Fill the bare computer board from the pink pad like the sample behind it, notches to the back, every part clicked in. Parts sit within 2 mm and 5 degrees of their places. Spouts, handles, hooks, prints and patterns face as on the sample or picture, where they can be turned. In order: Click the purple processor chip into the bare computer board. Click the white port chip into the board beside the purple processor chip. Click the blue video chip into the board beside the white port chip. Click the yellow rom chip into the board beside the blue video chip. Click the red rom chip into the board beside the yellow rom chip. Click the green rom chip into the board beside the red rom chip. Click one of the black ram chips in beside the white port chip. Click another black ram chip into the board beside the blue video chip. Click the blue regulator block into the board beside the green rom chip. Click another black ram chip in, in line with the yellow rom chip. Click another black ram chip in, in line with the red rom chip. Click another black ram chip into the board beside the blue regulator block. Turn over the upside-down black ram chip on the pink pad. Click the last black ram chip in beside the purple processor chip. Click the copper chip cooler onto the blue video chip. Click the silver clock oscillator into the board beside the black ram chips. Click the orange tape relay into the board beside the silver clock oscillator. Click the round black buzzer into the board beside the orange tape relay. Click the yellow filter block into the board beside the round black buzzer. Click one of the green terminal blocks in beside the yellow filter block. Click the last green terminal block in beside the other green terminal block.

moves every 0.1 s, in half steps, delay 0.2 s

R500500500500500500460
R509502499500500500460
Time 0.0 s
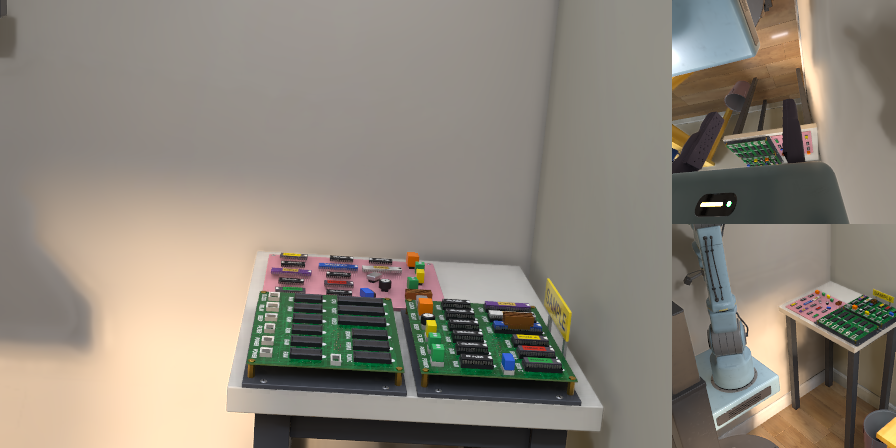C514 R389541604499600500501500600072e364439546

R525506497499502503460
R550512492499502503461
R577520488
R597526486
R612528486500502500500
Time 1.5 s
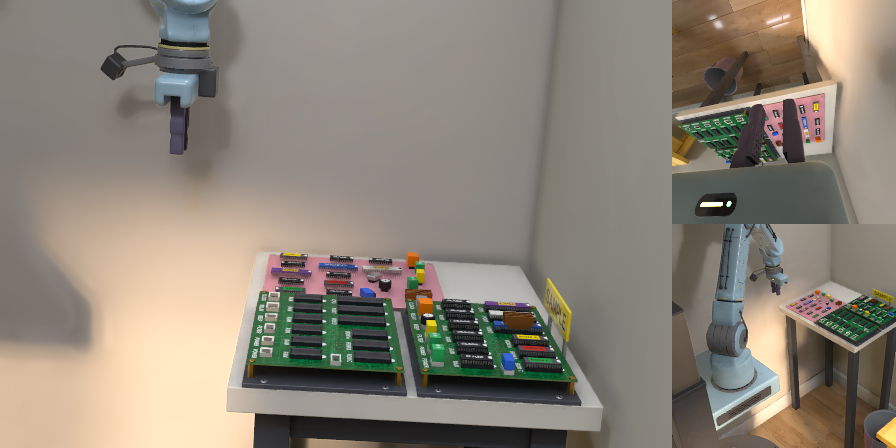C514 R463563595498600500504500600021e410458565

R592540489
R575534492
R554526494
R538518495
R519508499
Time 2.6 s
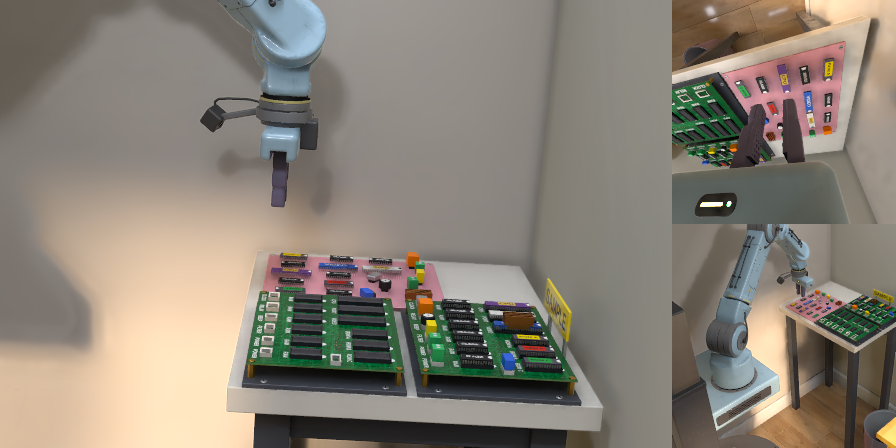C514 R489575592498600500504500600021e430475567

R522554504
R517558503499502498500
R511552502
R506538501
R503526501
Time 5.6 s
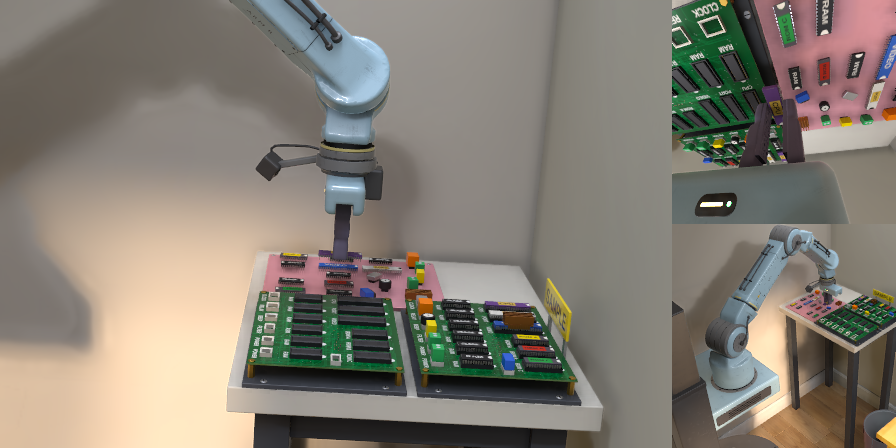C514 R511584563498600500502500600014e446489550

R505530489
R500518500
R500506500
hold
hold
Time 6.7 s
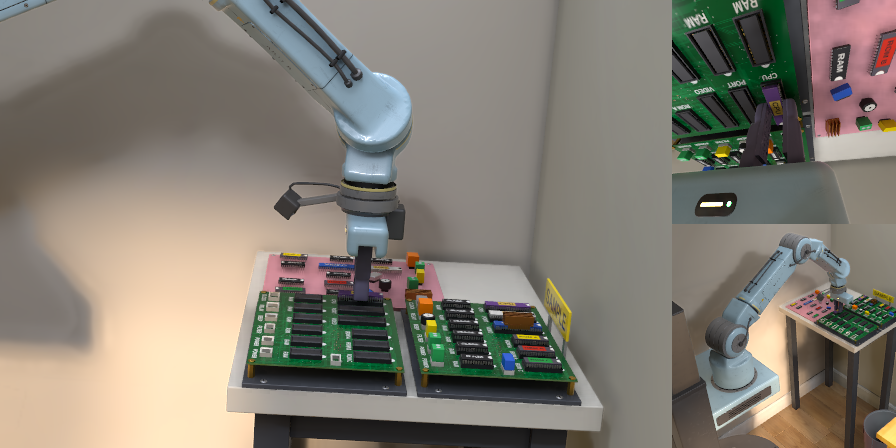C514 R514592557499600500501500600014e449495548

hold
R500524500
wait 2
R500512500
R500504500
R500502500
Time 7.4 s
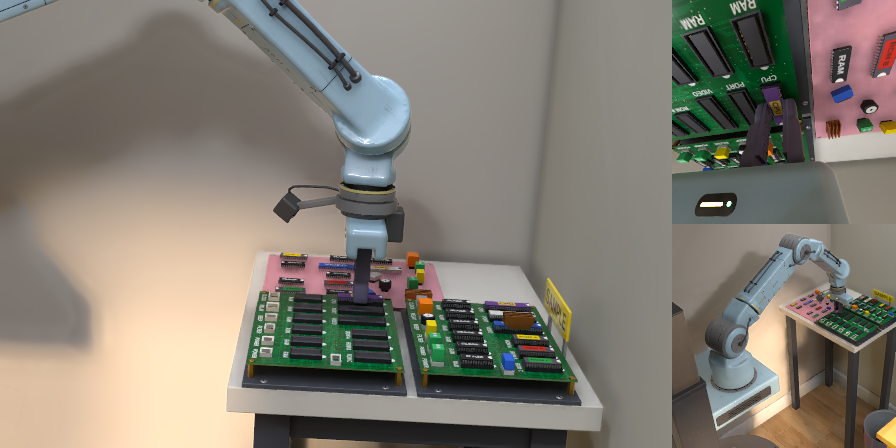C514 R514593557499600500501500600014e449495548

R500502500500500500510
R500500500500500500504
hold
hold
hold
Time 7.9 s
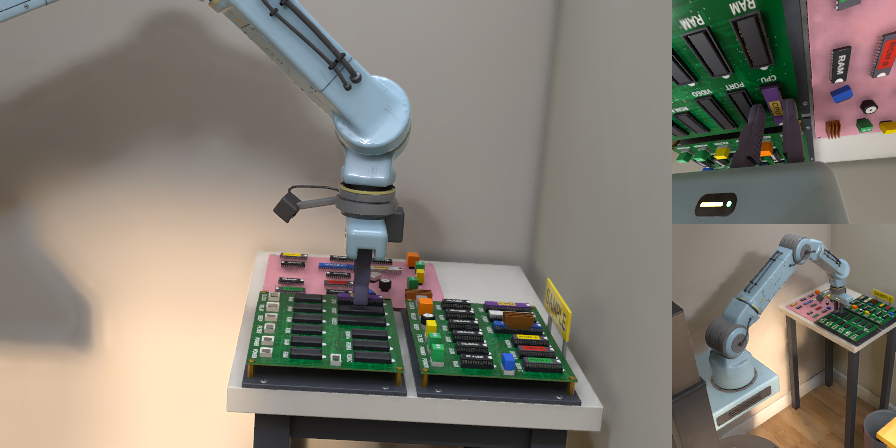C514 R514593557499600500501500600018e449495548

hold
R500482500
R502464506
R508456536
R515460575500498500500
R523472606
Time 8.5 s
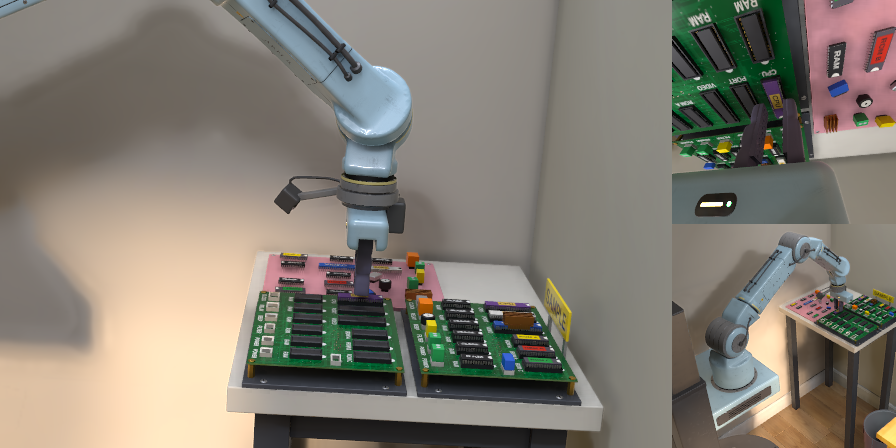C514 R515588559499600500501500600018e447492549

R524490619500498500503
R527506627500496500500
R524512619
R520524596
R515532575500498500500
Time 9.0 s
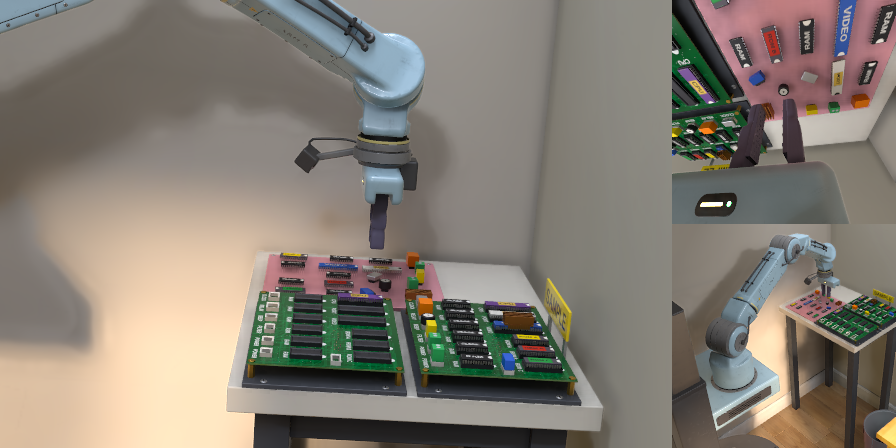C514 R520583589499600500498500600021e449505567

R510534539
R504530512
R502518499502500499500
R500508500
hold
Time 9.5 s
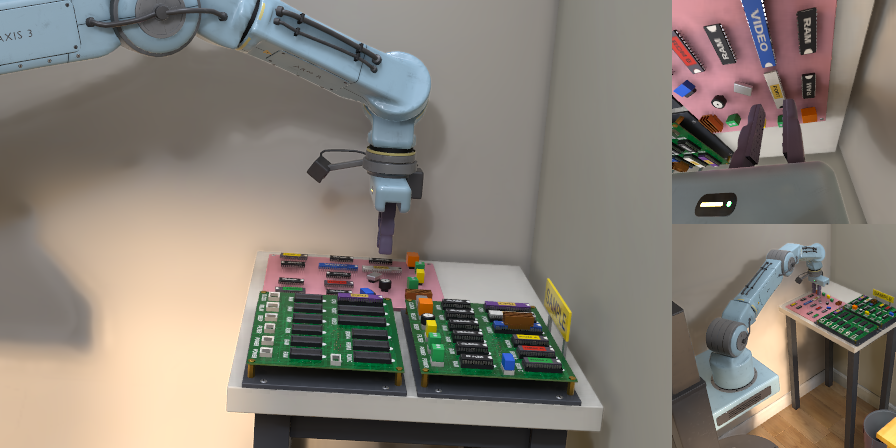C514 R523591602499600500498500600021e451517573

hold
R500514500500498500500
R497526499500496500500
R499526498
R500516500
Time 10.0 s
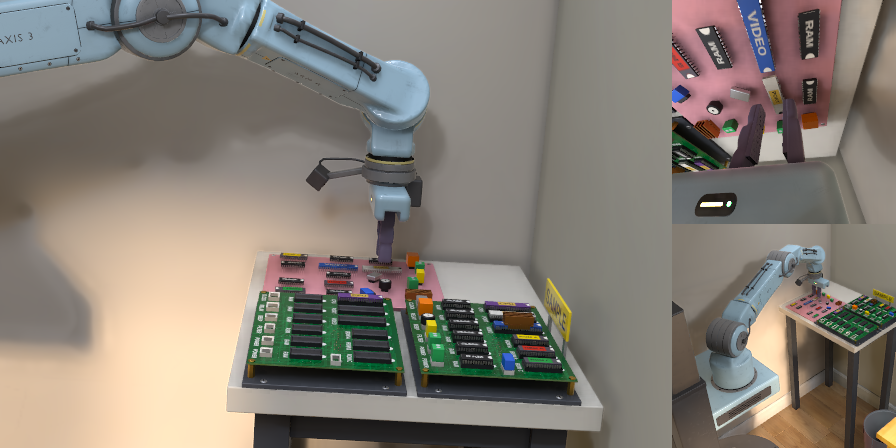C514 R523595602499600500496500600021e451519573

hold
R500504500500500500479
R500500500
hold
hold
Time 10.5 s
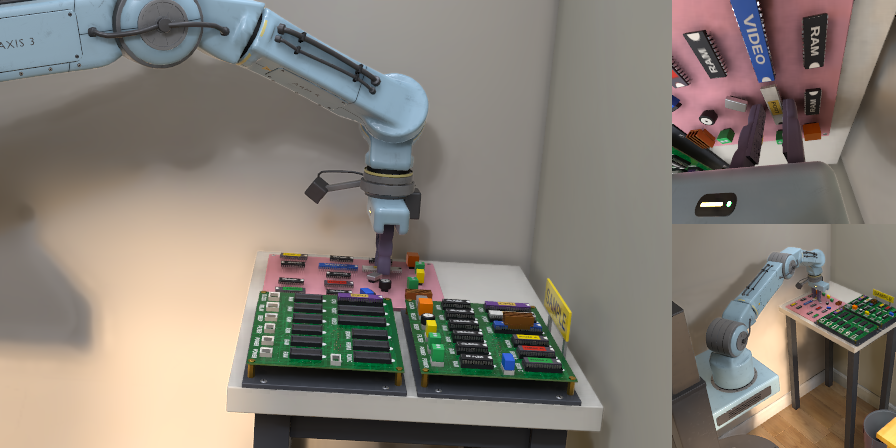C514 R523597602499600500496500600015e451520573

hold
hold
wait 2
R500484500
R499466496
R494450470
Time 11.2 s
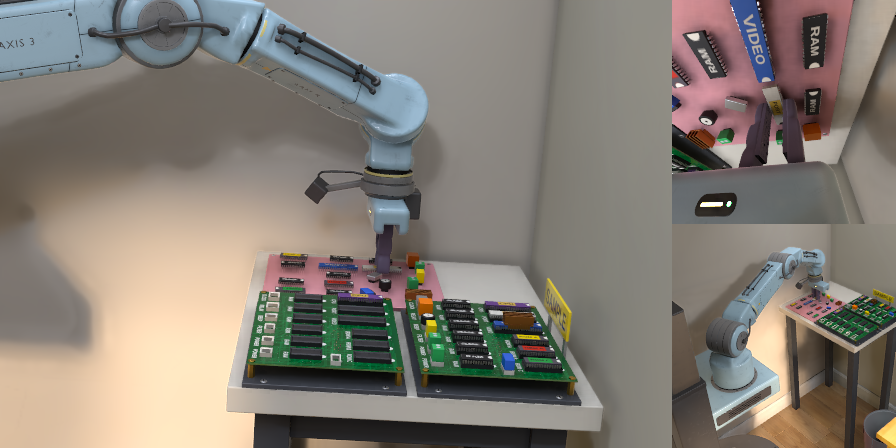C514 R523596602499600500496500600014e451519573

R488448438501502502500
R484456407
R481470389500504500500
R479482378
R478490377500504500500
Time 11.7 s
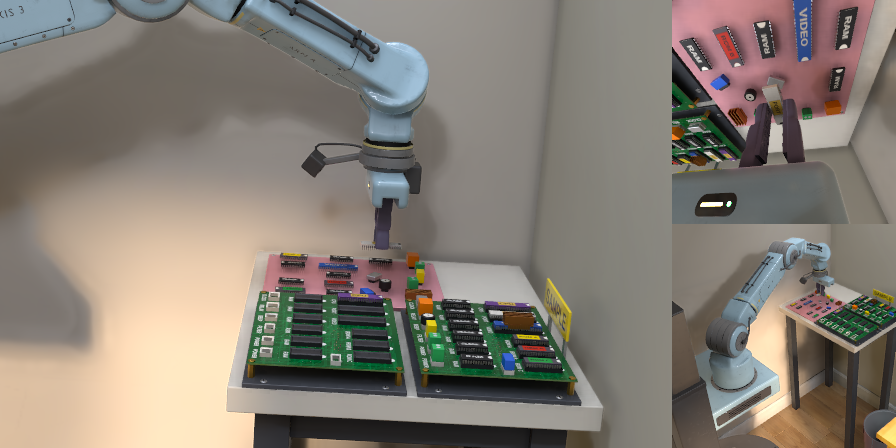C514 R520584583499600501498499600014e449500562

R479500386
R480508394498504501500
R484518411
R490526434
R494530467
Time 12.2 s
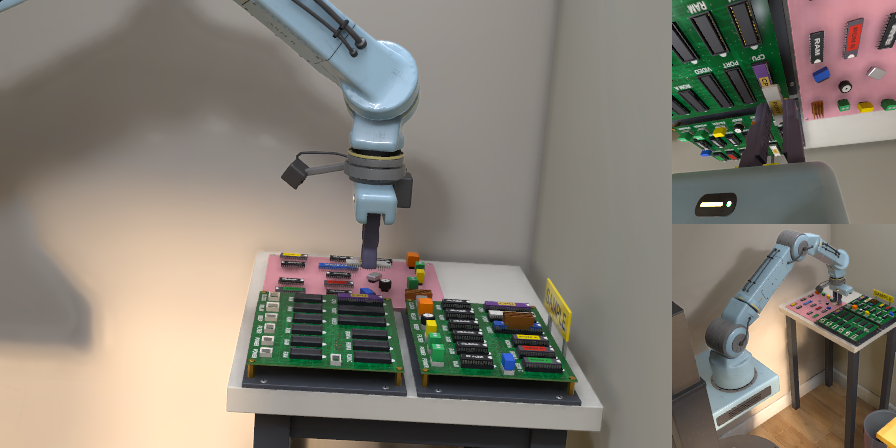C514 R515584555499600501501499600014e447491545

R498528490
R500516500
hold
hold
R501506502
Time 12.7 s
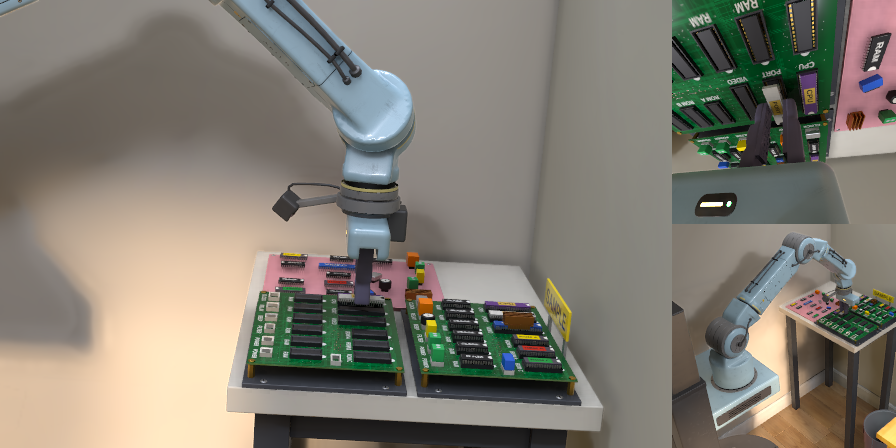C514 R514590549499600500501500600014e448493543

R501512502
R499514503
R499514503
R500518500
R500526500
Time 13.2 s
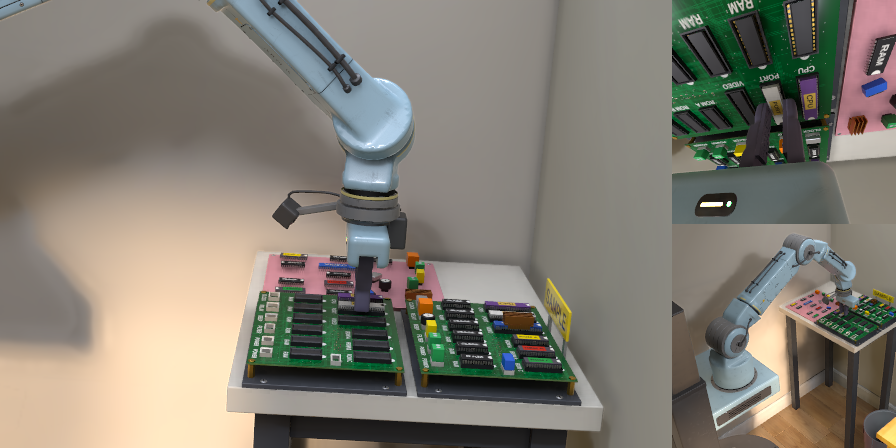C514 R514592549499600500501500600014e449494543

hold
hold
R500514500
R500504500
R500502500
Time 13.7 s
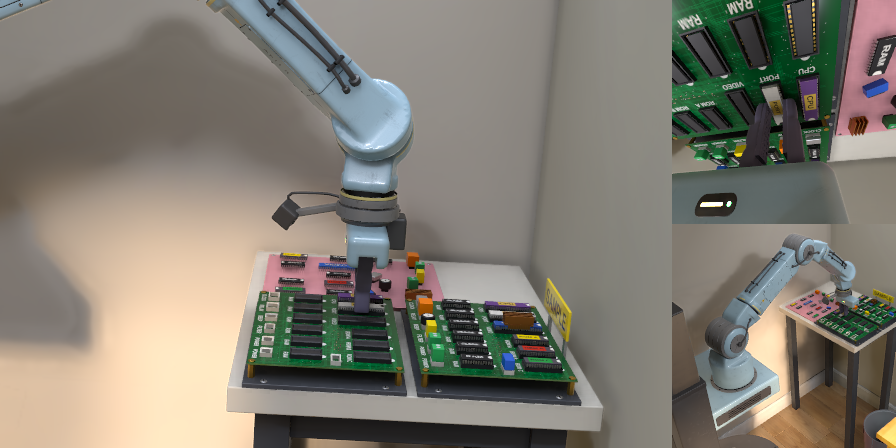C514 R514593549499600500501500600014e449494543

R501502502501500502510
R501502502501500502504
hold
R500500500
hold
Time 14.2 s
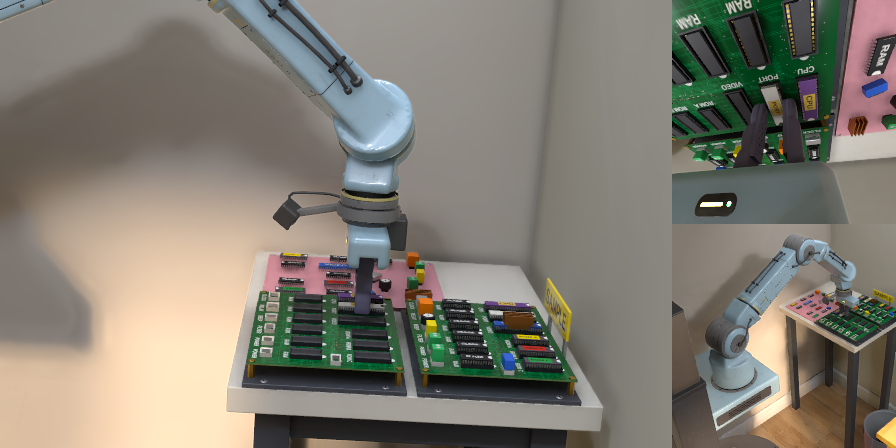C514 R515593549498600501501499600018e449494543

hold
R500484500
R499468506
R496458529
R495460562
R493470592
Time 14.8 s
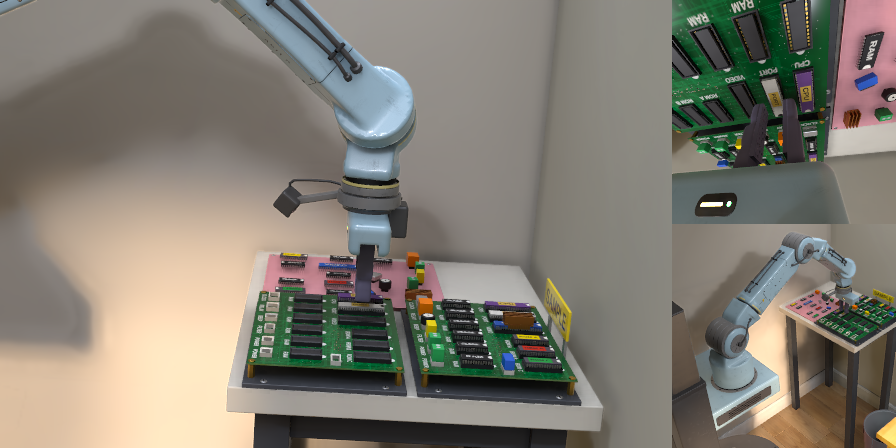C514 R514587552498600501501499600018e447491544

R490486612500502500503
R488498620
R488502620
R489508614
R489516607500502500500
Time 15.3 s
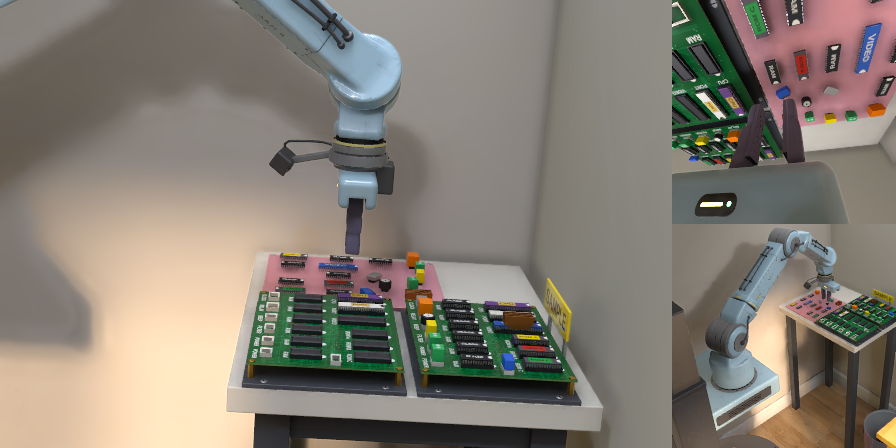C514 R511583584498600500502500600021e444491561

R493524585
R496532564
R497532534
R498528511
R500516500
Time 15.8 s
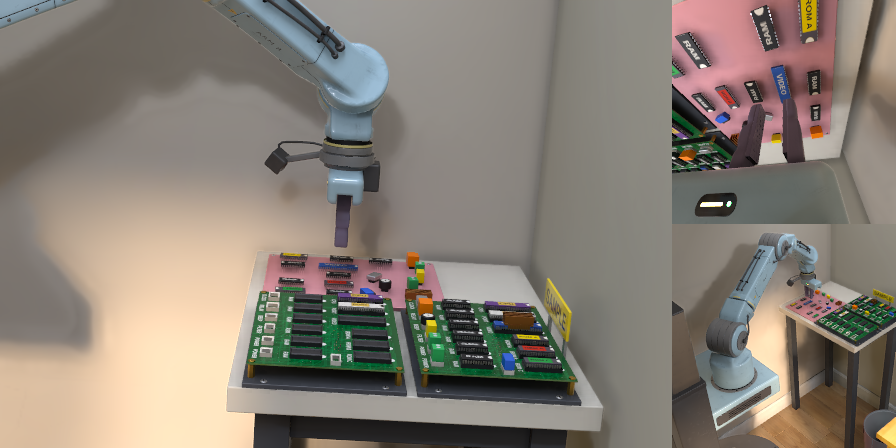C514 R509590602498600500503500600021e444499573

hold
hold
hold
R500514500
R498526501
R498526501
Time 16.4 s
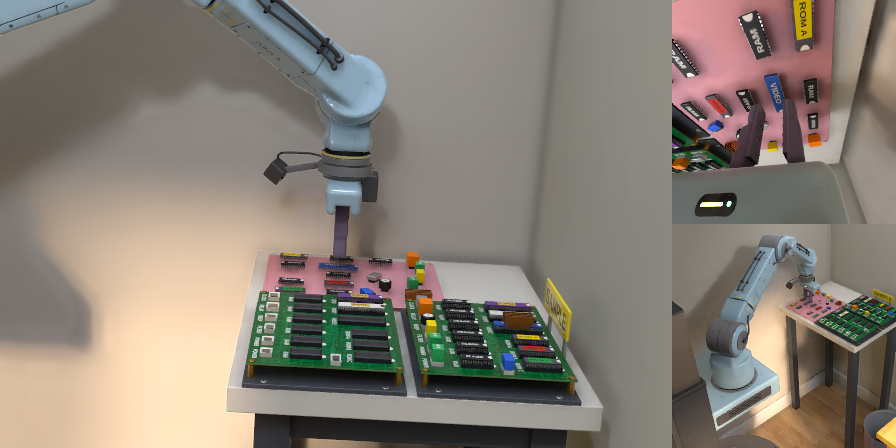C514 R509592602499600500503500600021e445501574

R500516500
hold
R500502500500500500479
hold
hold
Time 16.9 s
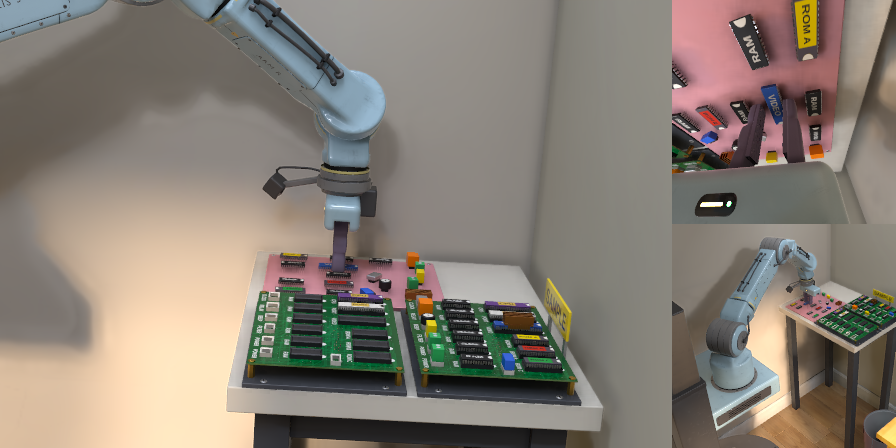C514 R508597602498600500503500600021e445503574

hold
hold
hold
hold
hold
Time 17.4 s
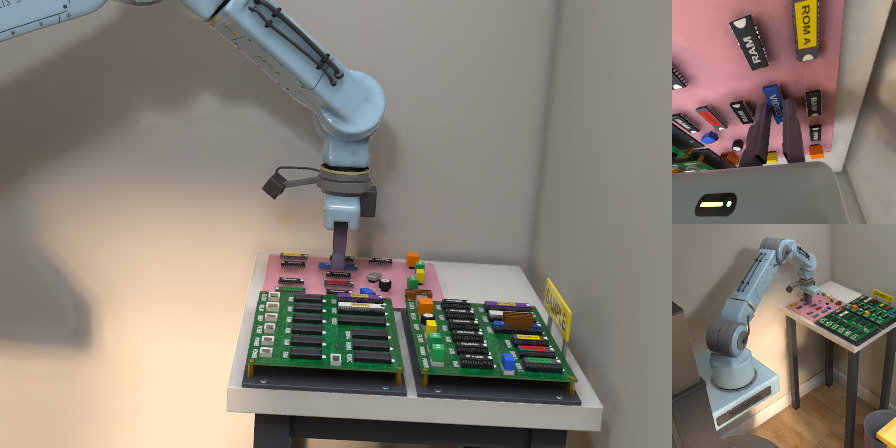C514 R508597602498600500503500600014e445503574

R500486500
R502468496
R503454473
R504452446
R507458415
R508470392500498500500
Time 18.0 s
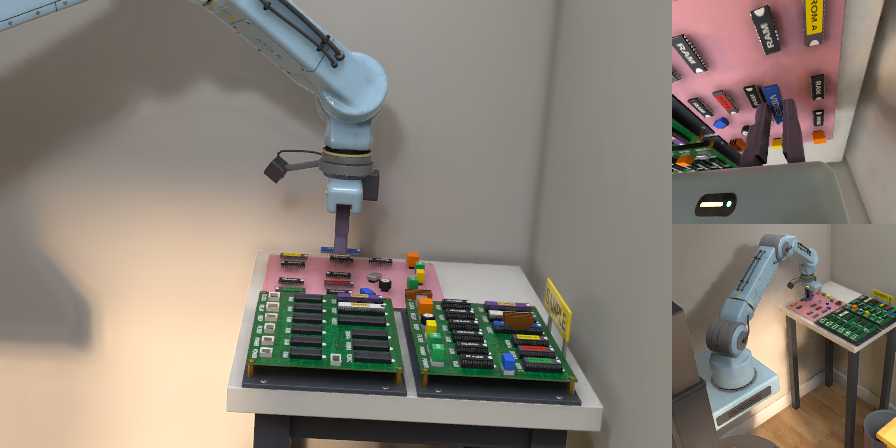C514 R509587594499600500503500600014e444497570

R508482382
R509488387
R509494384
R508500382
R508504389
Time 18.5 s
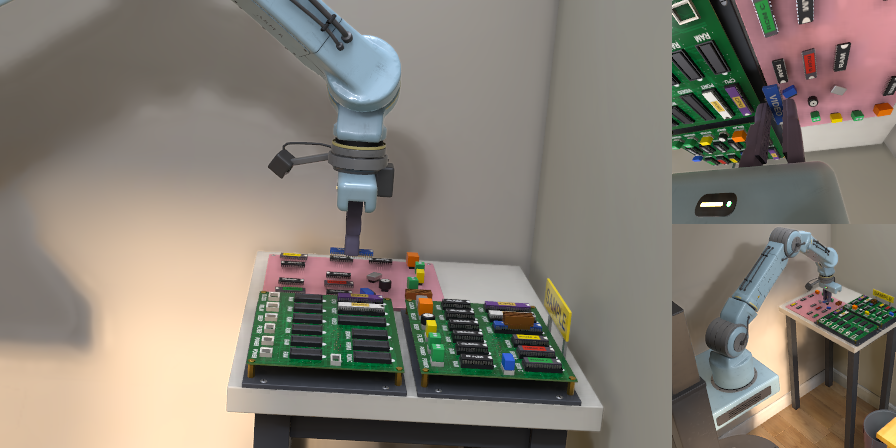C514 R512583562499600501502499600014e445489552

R507508398500498500500
R506518418
R504526446
R502530472
R500526490
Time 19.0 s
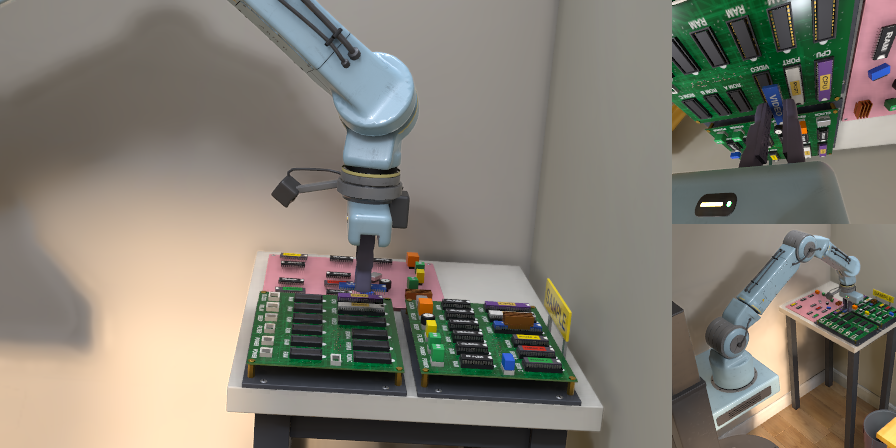C514 R514587541499600501501499600014e447490538

R500516500
hold
hold
hold
R501504502
R501510502
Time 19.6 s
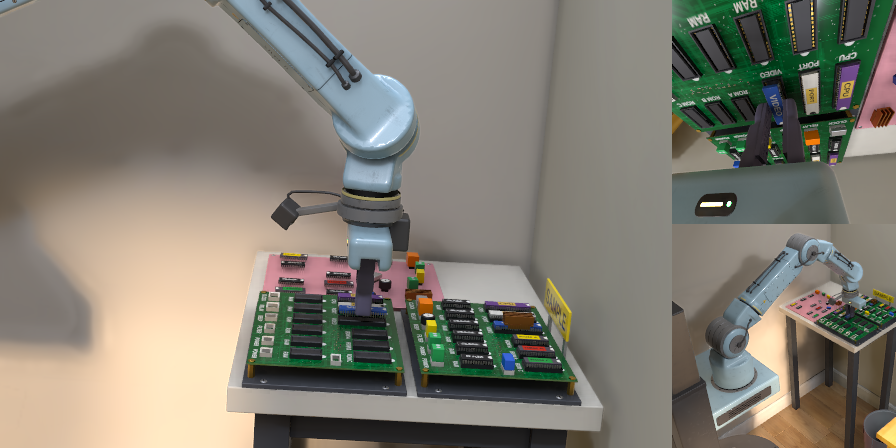C514 R515590540499600501501499600014e449492537

R500514500
R500514500
R500516500
R500524500
R500526500500500500500
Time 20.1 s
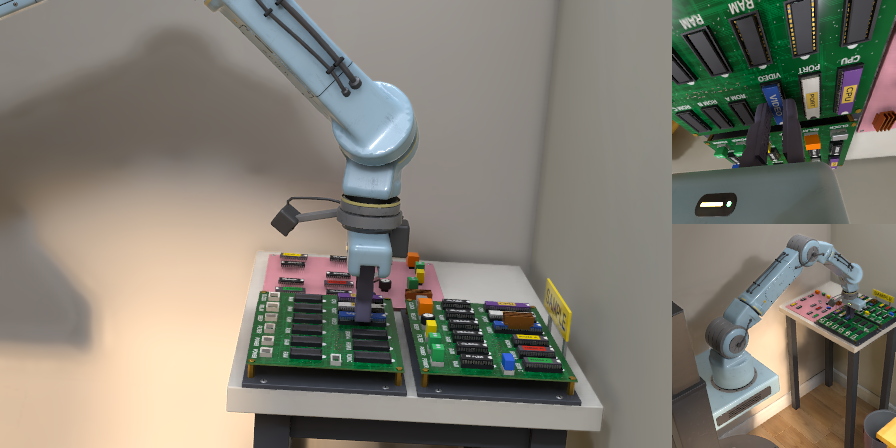C514 R515592540499600501501499600014e449494538

hold
hold
R500512500
R500502500
R500500500
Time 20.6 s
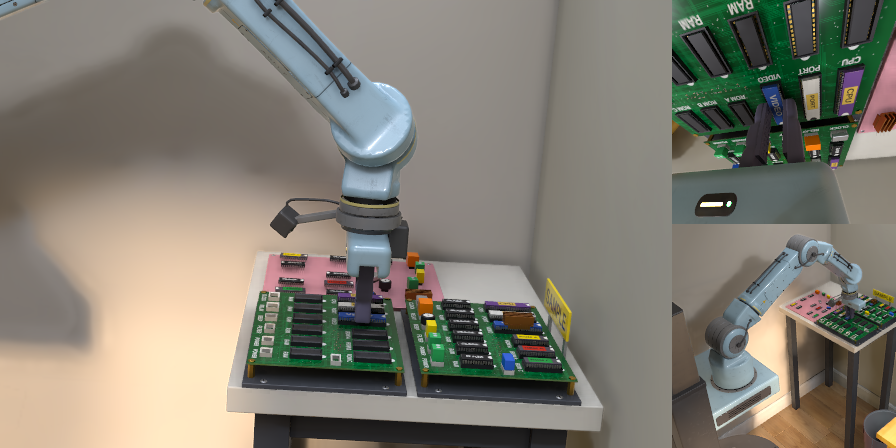C514 R514592540499600500501500600014e449494538

R500498500500500500510
R500498500500500500504
hold
hold
R500500500
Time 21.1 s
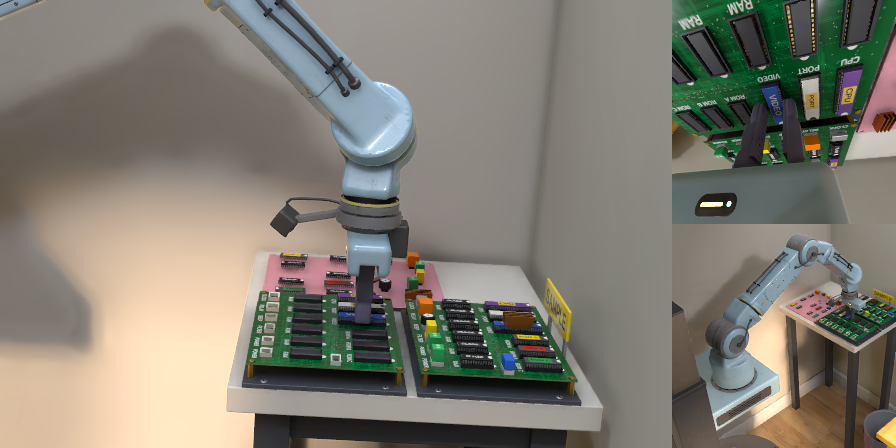C514 R514592540499600500501500600018e449493538

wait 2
R500482500
R499464506
R489458537
R481466574
R473476604500502500500
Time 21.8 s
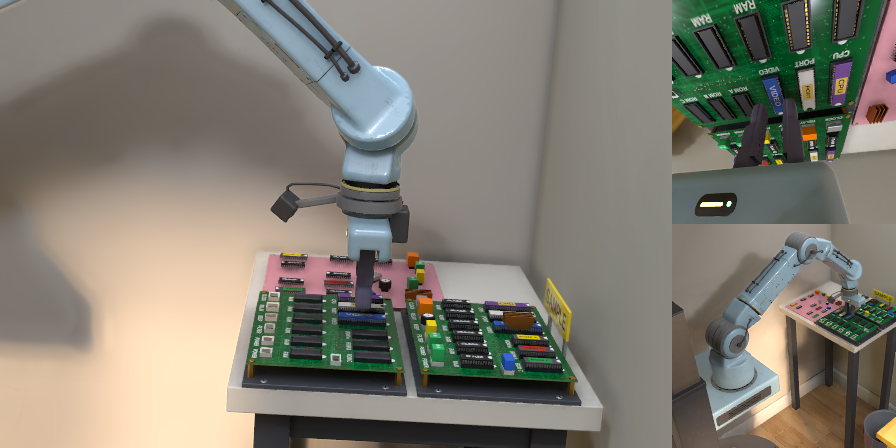C514 R513586543499600500501500600018e447489540

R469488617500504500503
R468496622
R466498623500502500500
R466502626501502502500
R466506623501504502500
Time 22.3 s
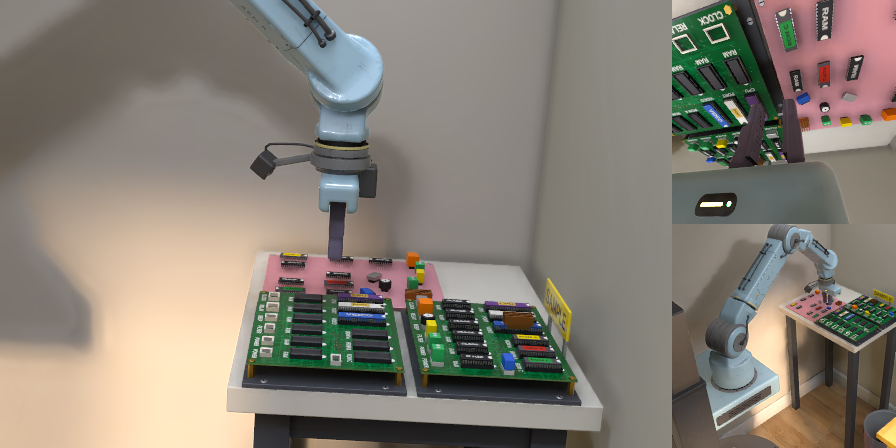C514 R503583578499600500503500600021e441484558

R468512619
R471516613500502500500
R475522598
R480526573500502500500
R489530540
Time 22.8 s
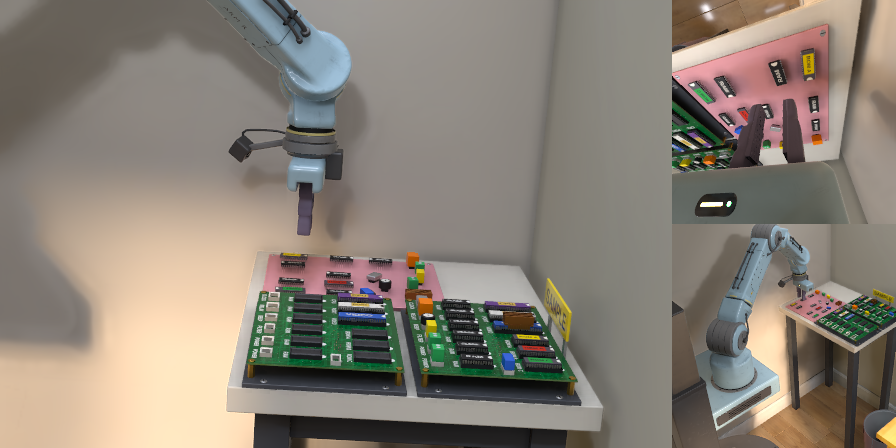C514 R495586606499600500505500600021e436488576

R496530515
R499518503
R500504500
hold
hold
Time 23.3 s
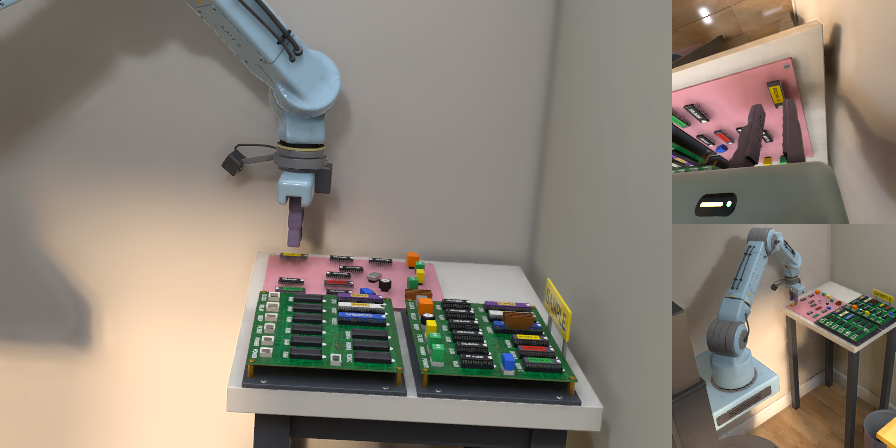C514 R494592611499600500506500600021e437492580

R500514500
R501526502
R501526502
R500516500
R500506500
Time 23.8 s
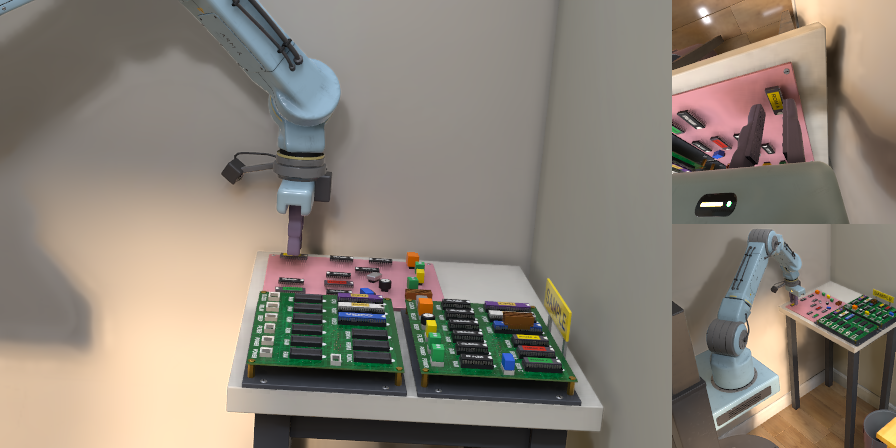C514 R494596611499600500506500600021e438495581

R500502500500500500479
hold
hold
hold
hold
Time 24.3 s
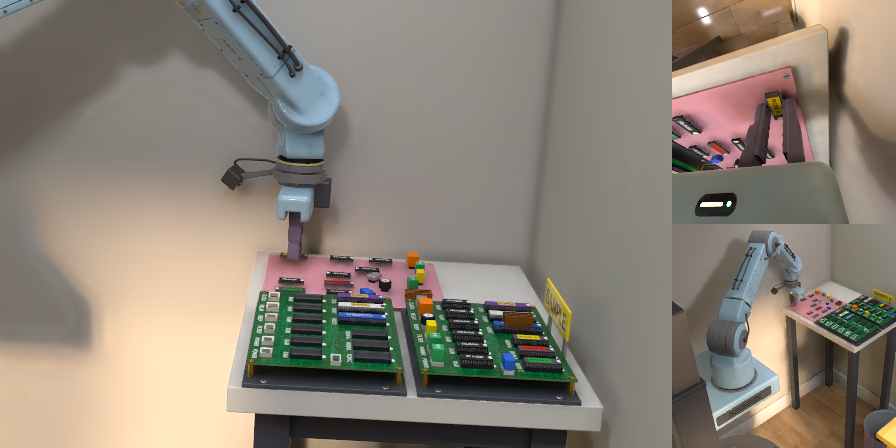C514 R494597611499600500506500600014e438495581

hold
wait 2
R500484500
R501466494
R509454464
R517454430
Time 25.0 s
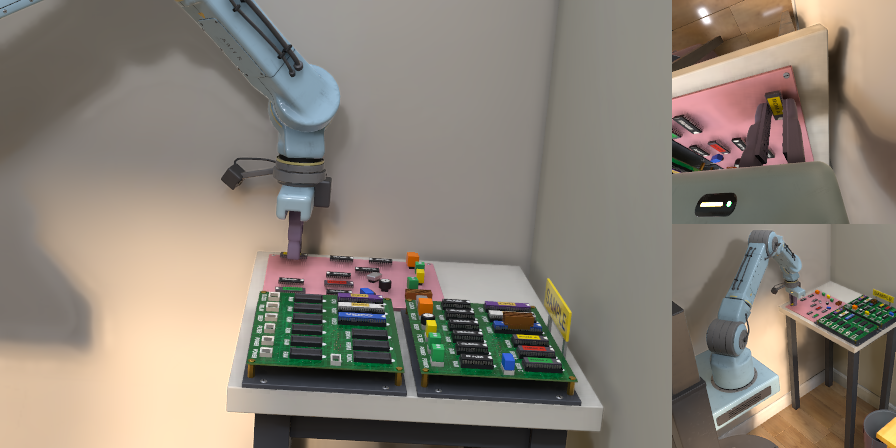C514 R494594611499600500506500600014e437493580

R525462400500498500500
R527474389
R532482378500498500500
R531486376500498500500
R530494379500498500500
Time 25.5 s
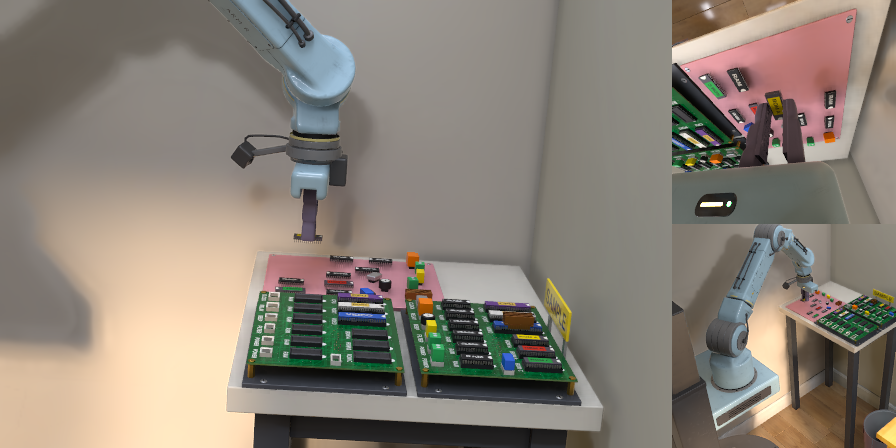C514 R500585588499600500505500600014e439485564

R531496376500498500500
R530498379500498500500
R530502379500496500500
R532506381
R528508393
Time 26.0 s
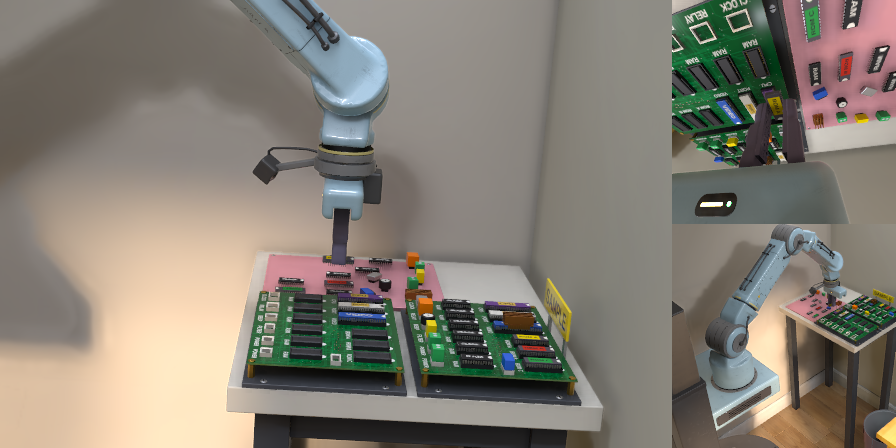C514 R509583554499600501503499600014e444486544

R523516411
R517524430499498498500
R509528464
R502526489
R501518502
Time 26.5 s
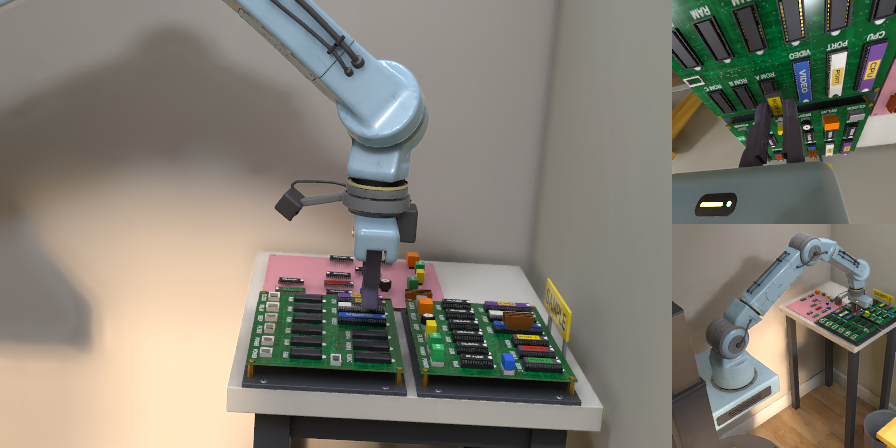C514 R516587530499600501501499600014e448492531

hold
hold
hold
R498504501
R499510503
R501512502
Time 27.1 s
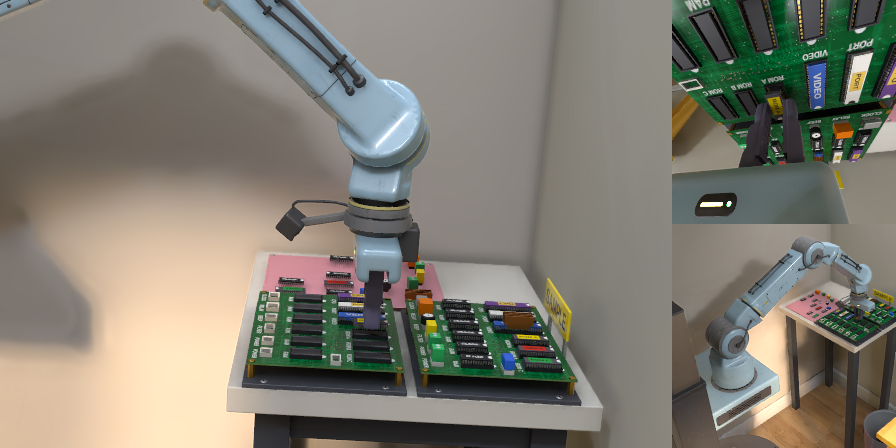C514 R516590530500600501501499600014e449494531

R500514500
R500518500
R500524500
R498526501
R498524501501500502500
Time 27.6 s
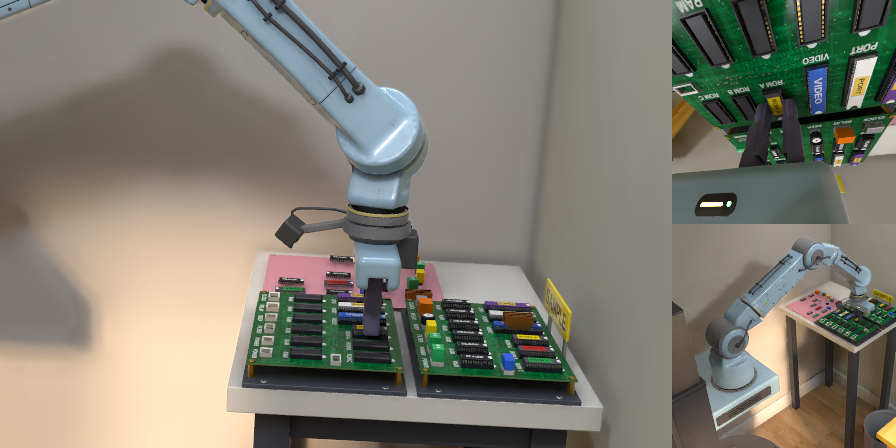C514 R516593530500600500501500600014e450495532

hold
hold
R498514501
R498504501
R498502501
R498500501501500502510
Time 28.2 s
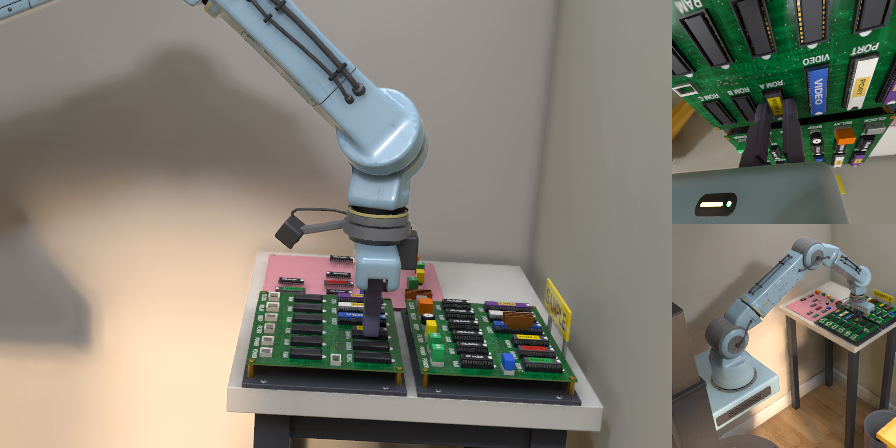C514 R516593530500600500501500600014e450495532

R498500501501500502504
R500500500
hold
hold
hold
